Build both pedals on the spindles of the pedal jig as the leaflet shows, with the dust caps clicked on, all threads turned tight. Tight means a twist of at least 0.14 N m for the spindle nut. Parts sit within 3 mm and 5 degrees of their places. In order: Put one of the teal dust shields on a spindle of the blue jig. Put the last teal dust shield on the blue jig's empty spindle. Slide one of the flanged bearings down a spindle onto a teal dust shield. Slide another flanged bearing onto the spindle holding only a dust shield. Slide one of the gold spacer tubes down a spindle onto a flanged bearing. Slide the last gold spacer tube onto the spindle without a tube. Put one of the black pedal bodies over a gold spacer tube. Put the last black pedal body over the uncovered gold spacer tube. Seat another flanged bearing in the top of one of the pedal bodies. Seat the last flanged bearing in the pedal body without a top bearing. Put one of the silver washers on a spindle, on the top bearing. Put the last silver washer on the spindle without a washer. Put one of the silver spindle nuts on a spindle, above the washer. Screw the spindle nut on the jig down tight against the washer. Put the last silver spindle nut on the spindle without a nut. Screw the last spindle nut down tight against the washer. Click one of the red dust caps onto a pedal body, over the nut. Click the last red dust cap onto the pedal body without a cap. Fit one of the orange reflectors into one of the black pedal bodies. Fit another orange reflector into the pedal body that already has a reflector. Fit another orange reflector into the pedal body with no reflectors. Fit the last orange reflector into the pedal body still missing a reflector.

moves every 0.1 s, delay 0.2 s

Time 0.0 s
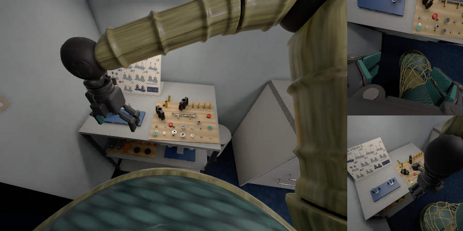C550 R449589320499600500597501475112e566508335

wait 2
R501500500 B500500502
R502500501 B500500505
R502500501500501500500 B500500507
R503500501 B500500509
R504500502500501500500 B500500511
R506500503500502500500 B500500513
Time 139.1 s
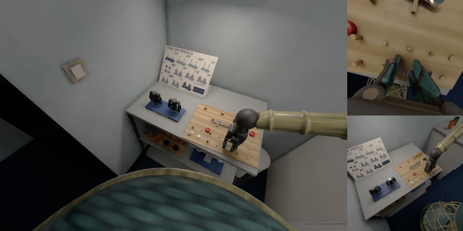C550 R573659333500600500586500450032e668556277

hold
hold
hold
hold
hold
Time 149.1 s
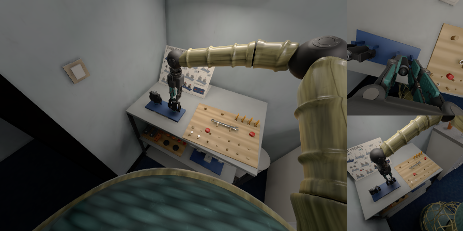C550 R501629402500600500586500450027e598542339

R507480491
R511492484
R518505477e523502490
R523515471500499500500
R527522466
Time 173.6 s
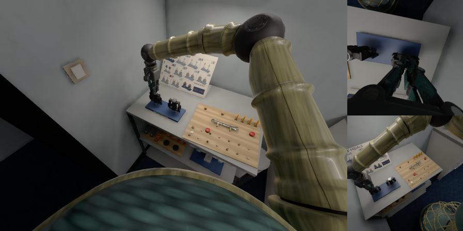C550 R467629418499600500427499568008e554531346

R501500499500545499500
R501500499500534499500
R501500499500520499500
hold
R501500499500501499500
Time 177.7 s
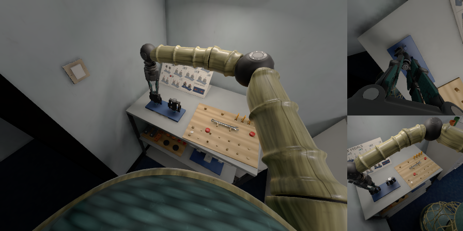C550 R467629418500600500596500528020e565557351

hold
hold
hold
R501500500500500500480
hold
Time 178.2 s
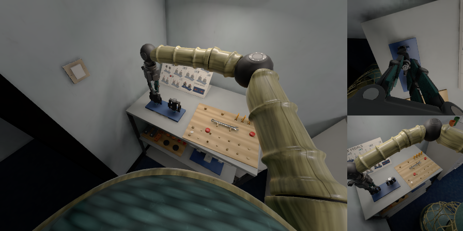C550 R467629418500600500587500549020e565557351

hold
hold
R500499499
hold
R500499499500506500500
R500499499500519500500
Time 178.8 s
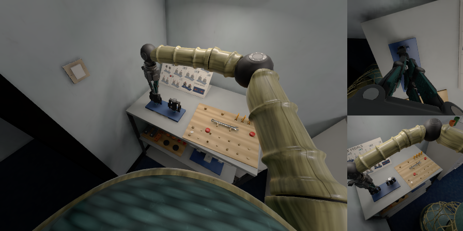C550 R467629418500600500587500549008e565557350

R500499499500532500500
R500499499500542500500
R500499499500548499500
R500499499500550499500
R500499499500550499500e497488498
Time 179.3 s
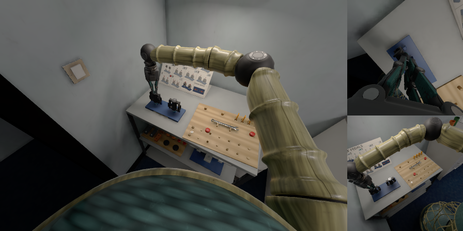C550 R467629418500600500600500507008e565556350

R500499499500550499500
R500499499501550499500
R500499499501551499500
R500499499500552499500
R500499499500552499500
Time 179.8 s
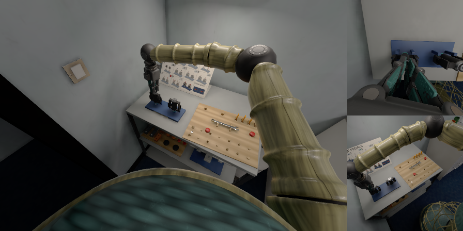C550 R467629418500600500563500423008e563551350

R500499499500552499500
R500499499501552499500
R500499499501552499500
R500499499500552499500
R500499499500552499500
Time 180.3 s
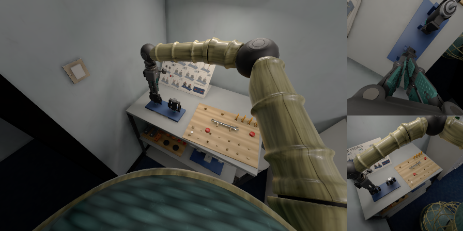C550 R467629418500600500470500405008e561546349

R500499499500552499500e491484497
R500499499500552499500
R500499499501552499500
R500499499501552499500
R500499499500552499500
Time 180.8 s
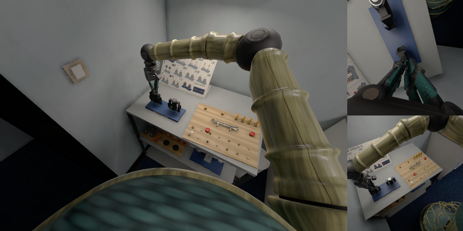C550 R467629418499600500404499473008e558539348

R500499499500552499500
R500499499500552499500
R500499499500552499500e486482494
R500499499500552499500
R500499499500550498500
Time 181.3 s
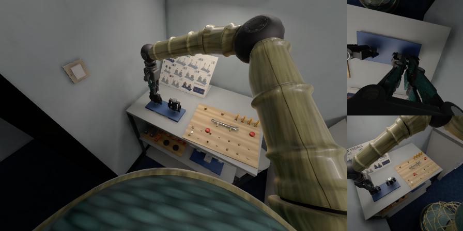C550 R467629418499600500425499566008e554531346

R501499499500541498500
R501499499500529499500
R501499499500515499500
hold
hold
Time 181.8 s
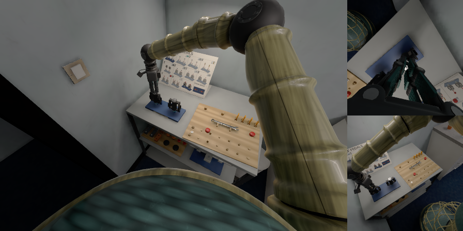C550 R467629418499600500498500600008e547524343

R501499499500499499512
hold
R500499499
R499500499500500500500
R499500500500497500500
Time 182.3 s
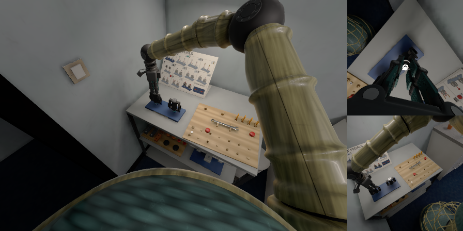C550 R467629418500600500501500600020e547523343

R500500500500485500500
R500500500500471500500
R500500500499459500500
R500499500499452501500
R500500500500449501500
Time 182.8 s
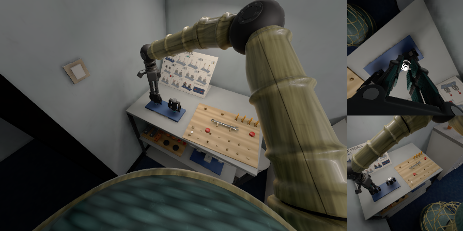C550 R467629418500600500478500598020e548525343

R500500500500448501500
R500500500500448500500e508513504
R500500500500448500500
R499500499499448500500
R500500500499448500500
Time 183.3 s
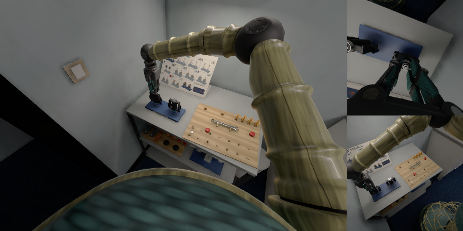C550 R467629418500600500407500538020e555533346

R501500500500448501500
R500500500500448501500
R500500499500448500500
R499500500500449500500
R499500500499449500500
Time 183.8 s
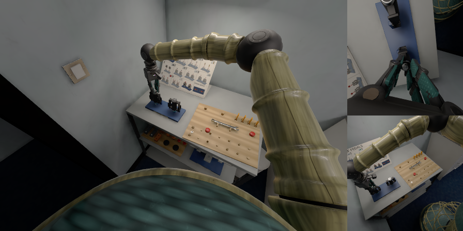C550 R467629418500600500418500443020e560541348

R500500500499448500500
R500500500499448501500
R500500500500448501500
R500500500500448500500
R500500499500448500500
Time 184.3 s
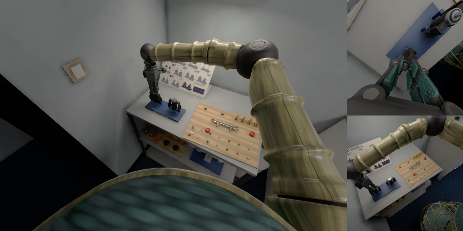C550 R467629418500600499503499400020e562548349

R499500500500449500500
R500500500500450500500
R500500500499451500500
R500500500499451500500
R499500500500451500500
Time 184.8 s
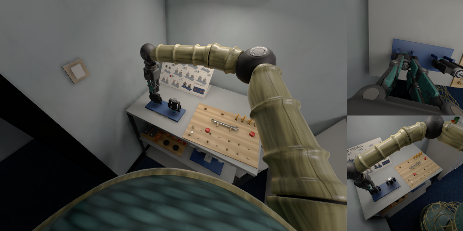C550 R467629418500600500585500447020e564553350

R500500500500451500500
R500500499500458500500
R500500499500468500500
R500500500500481500500
hold
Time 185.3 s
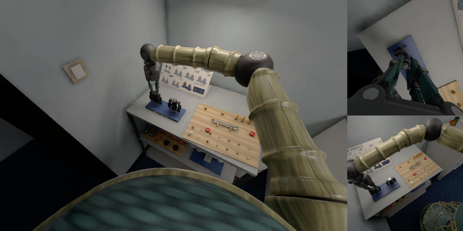C550 R467629418500600500594500534020e565557351

hold
R500499500500500500480
hold
hold
hold
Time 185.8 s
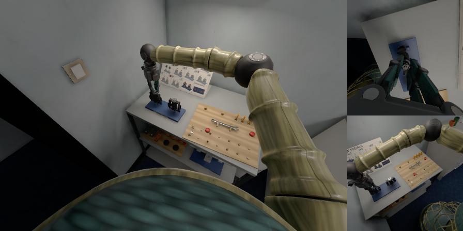C550 R467629418500600500587500549017e565557351

R500500499500501500500
R500500499500511500500
R500500499500524500500
R500500499500537500500
R500500499500545500500
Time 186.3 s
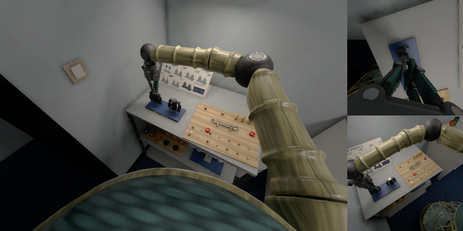C550 R467629418500600500590500543008e565557350

R500500499500548500500
R500500499500549499500
R500500499500549499500
R500500499500549499500
R500500499500549499500e497488498
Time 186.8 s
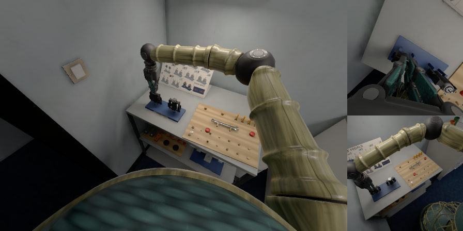C550 R467629418500600500593500463008e564554350

R500500499500549499500
R500500499500549499500
R500500499501549499500
R500500499501549499500
R500500499500549499500
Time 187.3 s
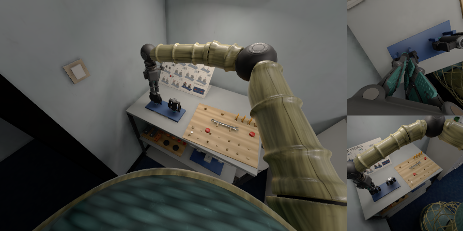C550 R467629418499600500525500403008e563549350

R500500499500549499500
R500500499500548499500
R500500499500539499500
R500500499500526499500
R500500499500514500500
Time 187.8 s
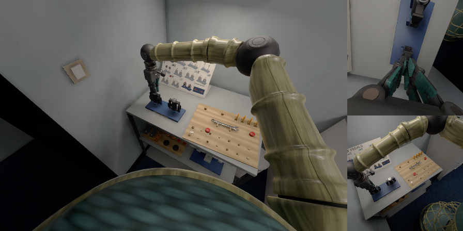C550 R467629418500600500438500422008e561544349

R500500499500506500500
hold
hold
R500500499500505500500
R500500499500509500500
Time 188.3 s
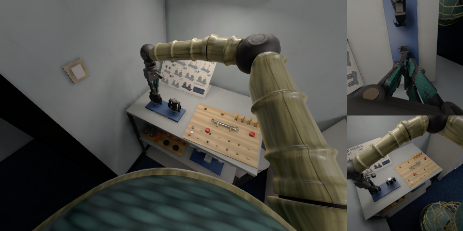C550 R467629418500600500420500440008e560542348

R500500499500507500500
hold
hold
R500500499500501500512
hold
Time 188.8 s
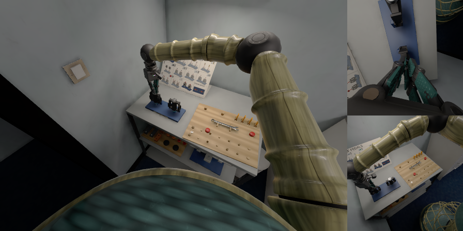C550 R467629418500600500416500446008e560542348

hold
hold
hold
hold
R500494500
R500488500
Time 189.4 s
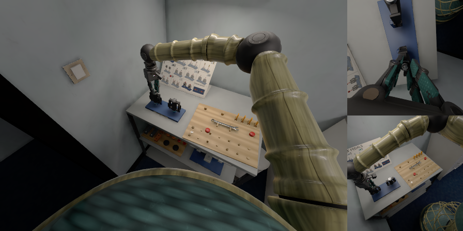C550 R467629418500600500415500447021e560542348

R501477499
R503470497
R508470493
R512477489
R513486489499497500500
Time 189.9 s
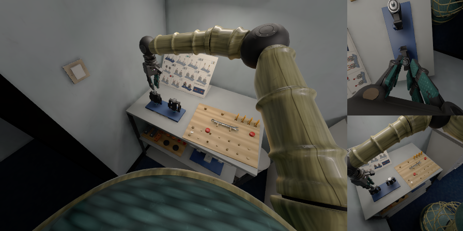C550 R468618417500600501415500447021e561537347

R512495489499493500500
R513500488499490500500
R517503485500487500500e521495495
R524507478500486500500
R531511472499485500500
